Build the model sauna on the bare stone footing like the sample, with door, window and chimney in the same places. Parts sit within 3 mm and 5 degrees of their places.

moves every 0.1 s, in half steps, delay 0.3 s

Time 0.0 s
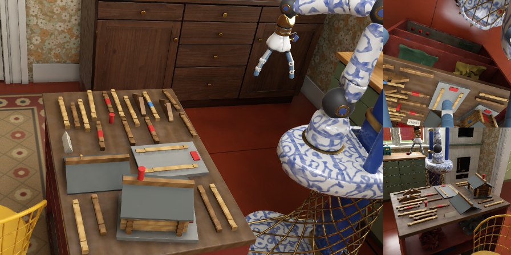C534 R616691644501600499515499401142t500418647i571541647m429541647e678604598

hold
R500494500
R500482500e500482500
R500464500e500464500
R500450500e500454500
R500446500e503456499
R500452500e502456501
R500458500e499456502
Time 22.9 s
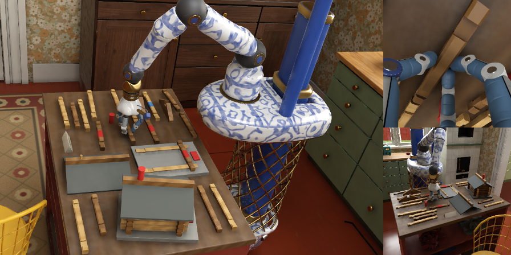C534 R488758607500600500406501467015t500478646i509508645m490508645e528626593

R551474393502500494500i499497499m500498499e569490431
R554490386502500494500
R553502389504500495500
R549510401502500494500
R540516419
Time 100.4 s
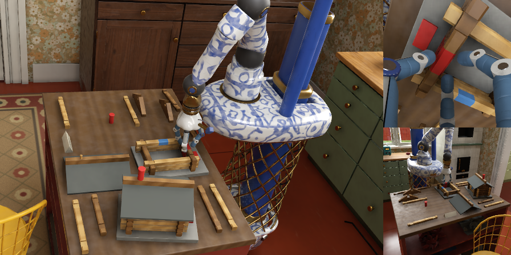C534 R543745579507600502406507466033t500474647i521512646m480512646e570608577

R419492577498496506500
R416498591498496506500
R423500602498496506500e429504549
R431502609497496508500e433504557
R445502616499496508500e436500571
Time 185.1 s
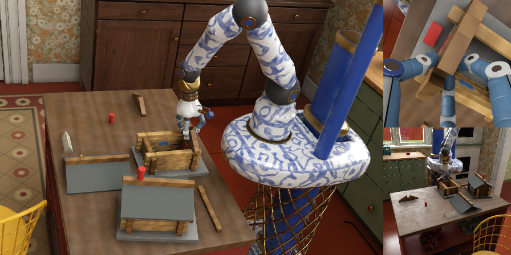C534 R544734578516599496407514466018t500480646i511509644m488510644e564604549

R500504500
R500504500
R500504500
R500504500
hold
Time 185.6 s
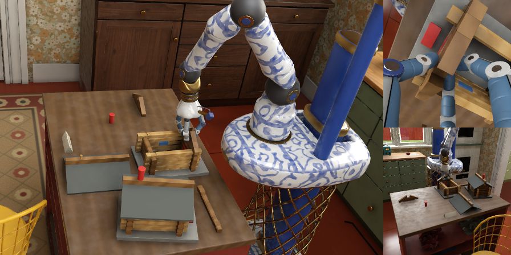C534 R544736578515599493407512465018t500480646i511509644m488509644e562604551

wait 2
R500502500
hold
Rt500505498i499497499m500497500
Rt500500499i505500502m495500502
Rt500497500i509503502m492502502
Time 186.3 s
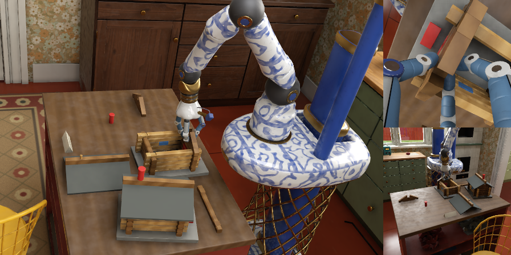C534 R544737578515599493407512465018t500480646i511509644m488509644e562605551

Rt500496500i510503502m491503502
Ri509503502m492503502
R500498500i504501501m496501501
R500488500i501500500m499500500
R500474500t500497500i502501500m498501500
R500468500
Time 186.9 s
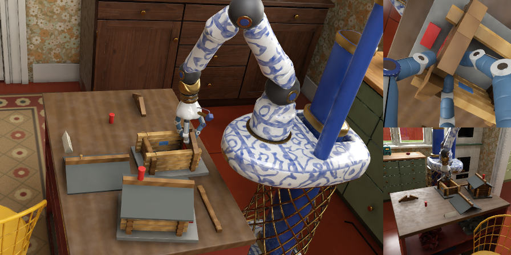C534 R544737578515599493407512465032t500476646i521512646m480512646e561605551

R499466502
R494464511
R486466521
R470478549501500503500
R454494575503500503500e461520520
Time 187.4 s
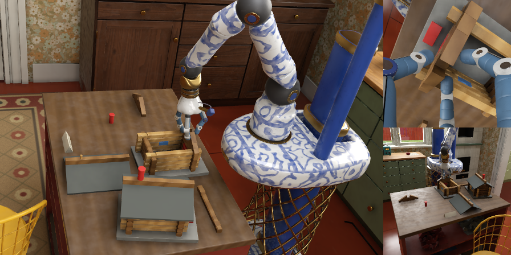C534 R544731578515599493407512465038t500473646i524513647m477513647e567601551

R443506594502500505500e439534527
R436512600502500505500
R435516604504500506500
R437518605504500506500
R437520603504500508500
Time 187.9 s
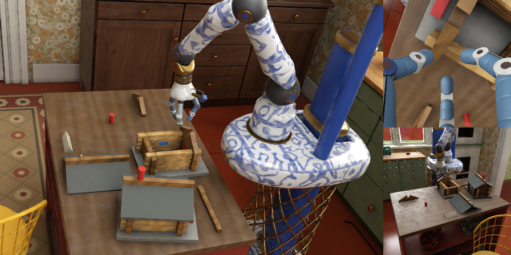C534 R535727592513599494407510466039t500472646i524514647m476513647e562604556

R437524605504500508500e446552561
R436526602504500508500e450558561
R436530602504500508500e455562567
R436532600504500508500e460566571
R436534600504500508500e465570573
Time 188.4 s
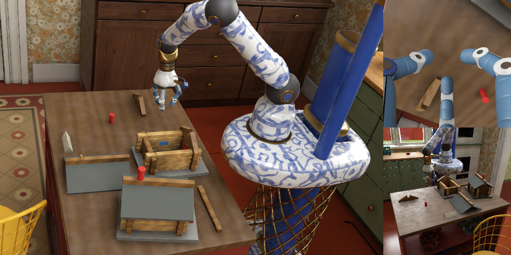C534 R518732619509600496406507466039t500472646i524514647m476513647e546616570

R441534593502500507500e473570569
R446532585502500507500
R455530571504500508500
R463528557
R474526535502500505500
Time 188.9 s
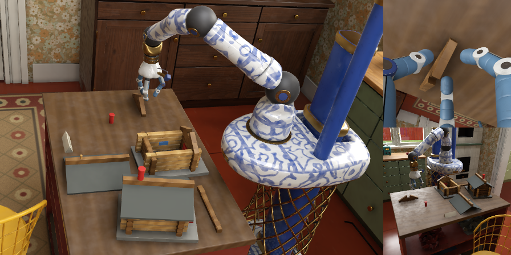C534 R501740645504600498406503466039t500472646i524514647m476513647e535634588

R487526519
R495516507
hold
hold
hold
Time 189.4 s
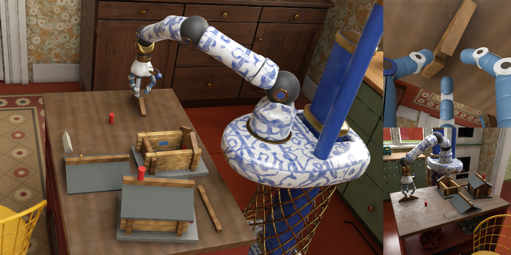C534 R493747658501600499406501466039t500472646i524514647m476513647e533646600

R498514499
R498530499
R500540500
R500540500t500502500i497498500m503499500
R500532500t500508500i495497500m504498500
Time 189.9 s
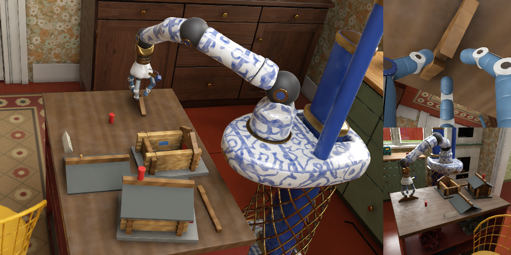C534 R493750658501600500406500466039t500472646i524514647m476513647e533647600

R500524500t500504500m504498500
R500512500t500504500i495497500m504497500
Rt500504500i496498500m504497500
Rt500502500i497498499m503498499
Rt500505498i493496496m506497497
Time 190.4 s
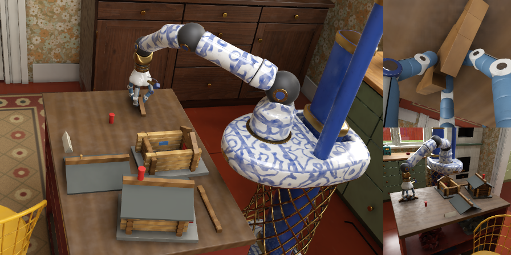C534 R493758658501600500406500466030t500477646i520511647m480512647e532653602

Rt500507497i491494495m509495496
Rm507495496
Rt500508497i495495498
Rt500509496m502495498
Ri498495499m501495499
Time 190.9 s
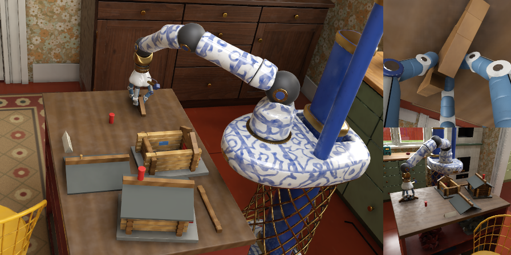C534 R493758658501600500406500466020t500479646i513509645m486510645e532653602

Rt500508497i495495497m504496498
R500496500
R500486500
R501472498
R502464484e499472478
